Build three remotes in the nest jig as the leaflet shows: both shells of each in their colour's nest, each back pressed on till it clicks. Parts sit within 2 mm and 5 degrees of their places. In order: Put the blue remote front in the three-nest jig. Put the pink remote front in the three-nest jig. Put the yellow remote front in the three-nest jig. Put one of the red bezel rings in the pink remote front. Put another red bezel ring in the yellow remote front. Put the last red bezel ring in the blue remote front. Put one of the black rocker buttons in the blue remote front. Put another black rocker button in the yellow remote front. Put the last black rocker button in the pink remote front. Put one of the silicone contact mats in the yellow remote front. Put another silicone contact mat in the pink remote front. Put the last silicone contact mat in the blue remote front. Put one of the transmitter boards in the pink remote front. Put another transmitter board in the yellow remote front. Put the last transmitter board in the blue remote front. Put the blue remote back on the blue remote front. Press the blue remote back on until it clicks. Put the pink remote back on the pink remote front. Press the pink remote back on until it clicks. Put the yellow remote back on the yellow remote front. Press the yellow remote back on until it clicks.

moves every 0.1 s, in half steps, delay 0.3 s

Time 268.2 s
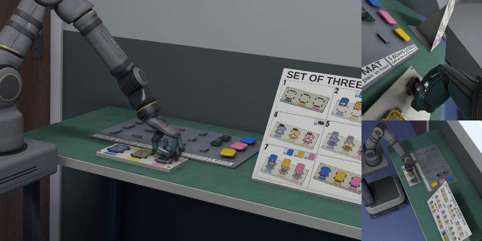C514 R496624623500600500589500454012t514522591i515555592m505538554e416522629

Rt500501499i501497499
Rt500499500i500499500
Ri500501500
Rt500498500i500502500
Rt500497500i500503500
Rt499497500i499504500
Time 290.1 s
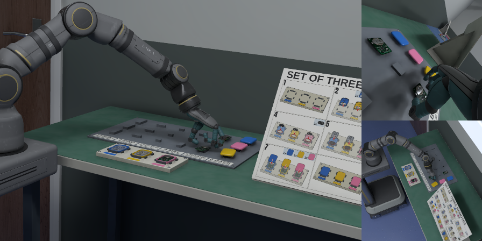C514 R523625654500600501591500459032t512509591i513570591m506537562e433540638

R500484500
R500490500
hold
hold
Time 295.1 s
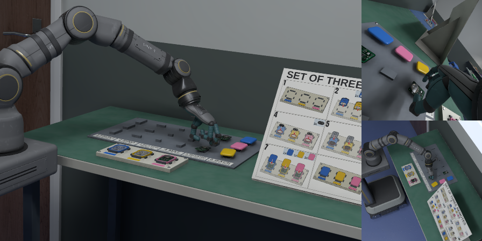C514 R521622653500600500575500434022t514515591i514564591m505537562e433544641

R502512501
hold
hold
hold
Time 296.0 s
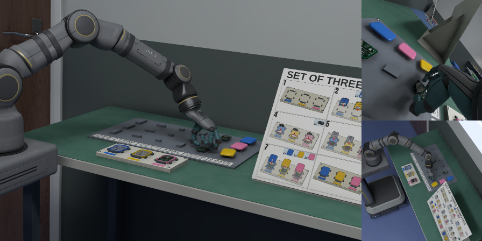C514 R521626653500600500575500434022t514516591i514564591m505537562e434546642

R500500500t501501500i501495501
Rt501502500i501495500
Rt500499499i500499499
R500502500502500501500t500502498i500498498m500500498
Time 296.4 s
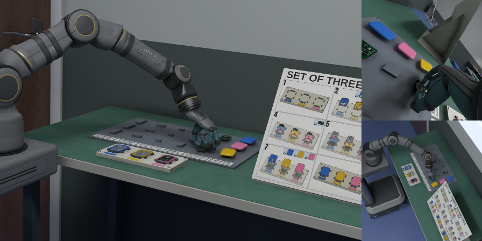C514 R521626653500600500575500434014t514520591i514557591m505537562e434546642

Rm500500497
R500500500t500504499i500497499
R500498500m500500497
Ri501496499
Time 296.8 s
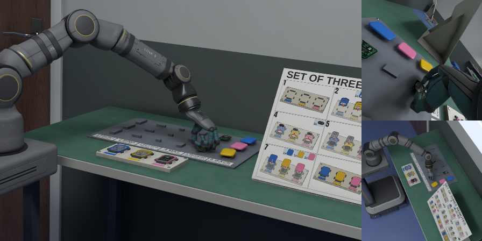C514 R521626653500600500575500434014t514520590i515556591m505537561e434546642

R500496500m500500497
R500494500i501495499
R500492500
R500490500m500500498
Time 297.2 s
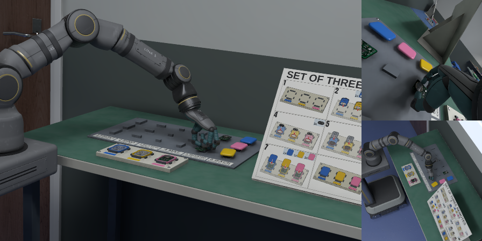C514 R521626653500600501575501434013t514521590i514556591m505537558e434546642

hold
R500494500
hold
hold
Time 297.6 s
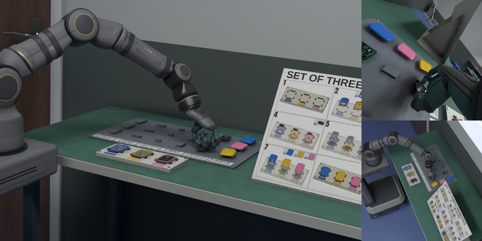C514 R521625653500600501575501434013t514521591i515556592m505537556e433545641

hold
R500492500
R500484500
R496476499
R491470496m500500501
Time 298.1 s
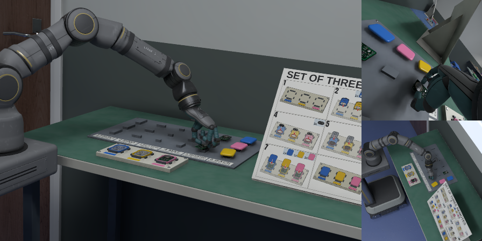C514 R521624653500600501575501434013t514521591i515556592m505537555e433545641

R469472486500496500500
R444478472498492499500e456436481
R417486459498486499500
R397492449500484500500
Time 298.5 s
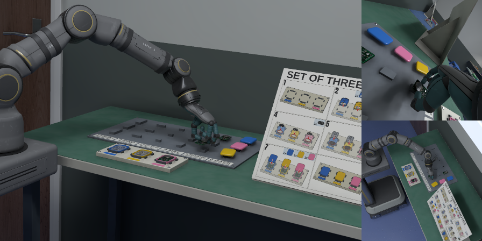C514 R520621653500600501575501434013t514521591i515556592m505537555e432543641

R384496444499480502500
R377500441499480502500
R377502441499480502500
R381504443499482502500
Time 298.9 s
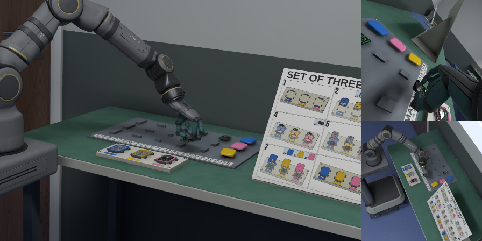C514 R510618647501600500579500439013t514521591i515556592m505537556e424532637

R397510451499484502500
R417514459499488502500
R447516475499492502500
R471514487
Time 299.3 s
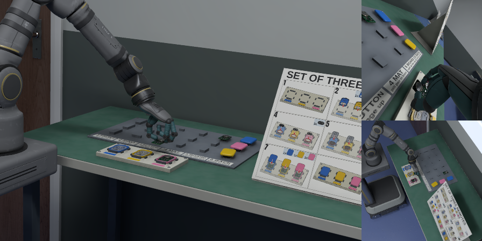C514 R488618637501600500586499449013t514521590i515556592m505537556e410520630

hold
hold
Rt499501499i501495497
hold
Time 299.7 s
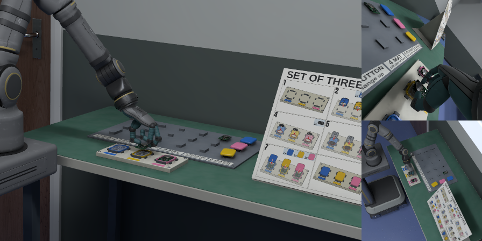C514 R480621633500600500588500453013t514521590i515556592m505537556e405517625

hold
R501508498500498500500
R501516498
R501520498502496501500
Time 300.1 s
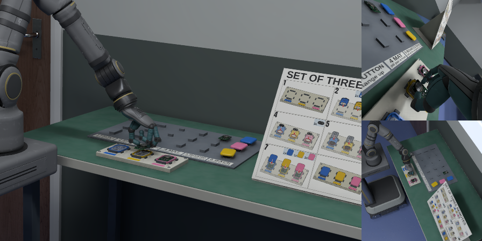C514 R479621633500600500588500453013t514521591i515556591m505537556e405517625

R501516498
hold
R500504500500500500500
R502502501
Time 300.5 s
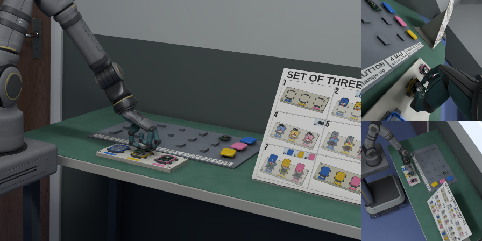C514 R479623632500600500589500454013t514521591i515556591m505537556e405517627

hold
hold
hold
Ri500496499
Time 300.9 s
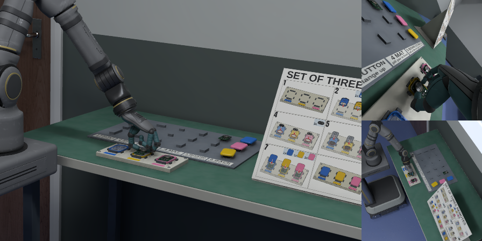C514 R479624632500600501589500454013t514521591i515556591m505537556e406518628

Rt500501500i500499500
Rt500499500i500501500
Rt500498500
Rt500497500i500502500
Rt499495500i499506500m500500502
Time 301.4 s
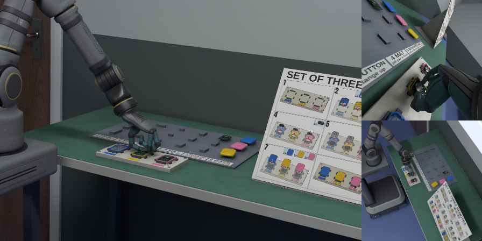C514 R479624632500600501589500454013t514521591i515556592m505537556e406518628

Rt498491500i499511500m500500504
Rt498492500i498511500m500500505
Rm500500504
Rt500497500
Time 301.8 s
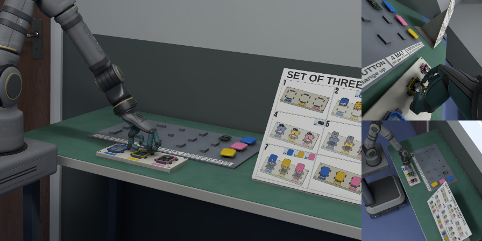C514 R479624632500600501589500454017t514518591i515559592m505537556e406518628

R500498500
R500492500m500500501
R500484500
R500482500
R500484500
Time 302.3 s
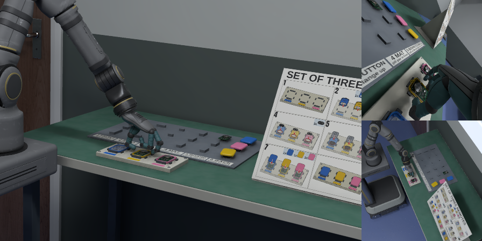C514 R479624632500600501589500454031t512509591i513569592m505537561e406518628

hold
hold
R502498501
hold
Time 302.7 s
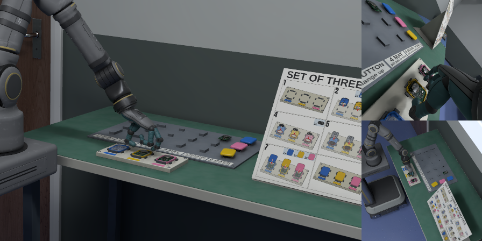C514 R479622632500600501589500454032t512509591i513569592m505537562e405517625

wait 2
R500494500
R500486500
R500482500
R502482501
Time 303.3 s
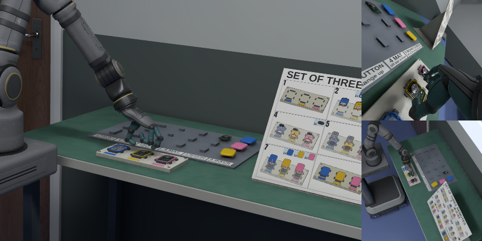C514 R479621632500600501589500454032t512509591i513569592m505537562e405517625

R502486501
R502490501
hold
hold
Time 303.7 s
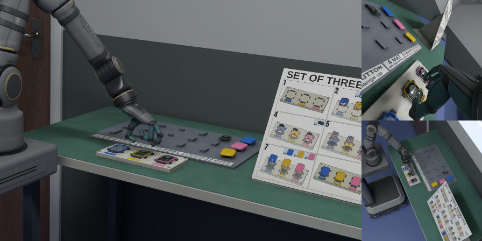C514 R479619632500600501589500454032t512509591i513569592m505537562e404516623

hold
B500499500
B500493500
B500481500
R503500499 B500467500
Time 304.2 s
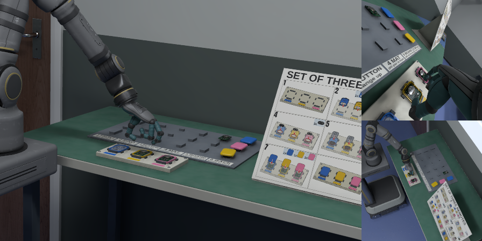C514 R479618632500600501589500454032t512509591i513569592m505537562e403515622

B500454500
B501446500
B501441500
B500439499
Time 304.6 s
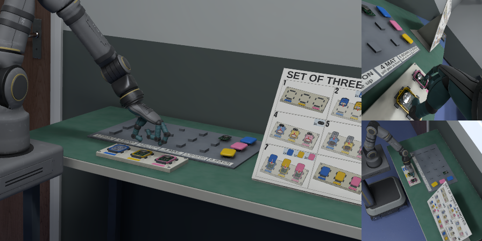C514 R486618629500600500589500454032t512509591i513569592m505537562e410515618

B500440499
B500445500
B501454500
B500466500
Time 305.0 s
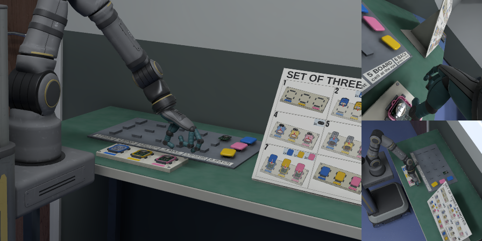C514 R505618619500600501589500454032t512509591i513569592m505537562e432515606

B500479500
hold
hold
hold
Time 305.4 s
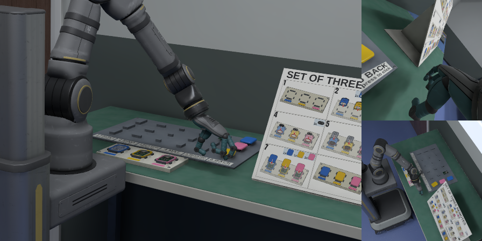C514 R525618608500600501589501454032t512509591i513569592m505537562e450515597

hold
hold
hold
R503500510t500501500i500499500
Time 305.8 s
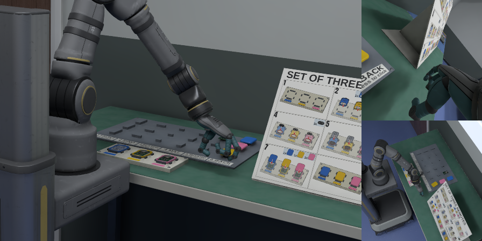C514 R528618607500600501589500454032t512509591i513569592m505537562e452515596

R505500526t501505500i501495500
R510500562
R515500600i501496500
R518502636t500502499
